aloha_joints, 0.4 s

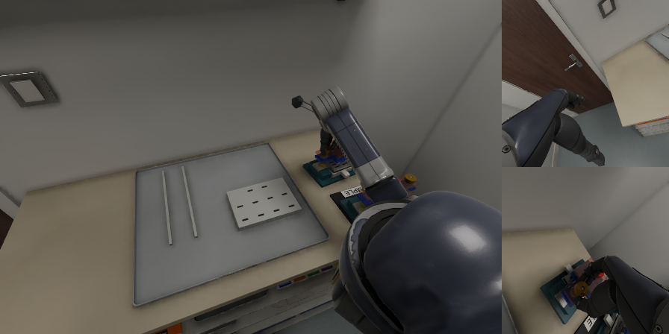R joints 75 59 -57 87 17 -99 59, 437 -578 127, 0 -1 -100, 24 -97 0, 28, tips 16 26 124, 24 68 125, 7 69 125, -10 42 56, -22 42 51. L joints 94 89 -43 97 93 -99 4, 367 451 347, 0 0 -100, -100 0 0, 96, tips 15 12 123, 21 -106 124, 4 -106 125, -13 -107 122, -28 -104 102. Torso joints 597. Base. Head -34 44. Camera 100 -46 602, 59 -41 -70, -57 -83 0
[1.641, 1.561, -0.758, 1.700, 1.628, -1.734, 0.075, 1.00, 0.015, 0.012, 0.123, 0.021, -0.106, 0.124, 0.004, -0.106, 0.125, -0.013, -0.107, 0.122, -0.028, -0.104, 0.102, 1.303, 1.026, -0.990, 1.511, 0.304, -1.735, 1.023, 0.29, 0.016, 0.026, 0.124, 0.024, 0.068, 0.125, 0.007, 0.069, 0.125, -0.010, 0.042, 0.056, -0.022, 0.042, 0.051, 0.597, 0.000, 0.000, 0.000, -0.600, 0.768]

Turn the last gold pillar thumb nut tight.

[1.637, 1.562, -0.760, 1.698, 1.626, -1.732, 0.076, 1.00, 0.015, 0.012, 0.123, 0.021, -0.106, 0.124, 0.004, -0.106, 0.125, -0.013, -0.107, 0.122, -0.028, -0.104, 0.102, 1.519, 1.023, -0.959, 1.477, 0.866, -1.378, 0.036, 0.33, 0.016, 0.023, 0.124, 0.024, 0.070, 0.125, 0.007, 0.070, 0.125, -0.010, 0.041, 0.062, -0.021, 0.040, 0.055, 0.597, 0.000, 0.000, 0.001, -0.600, 0.768]
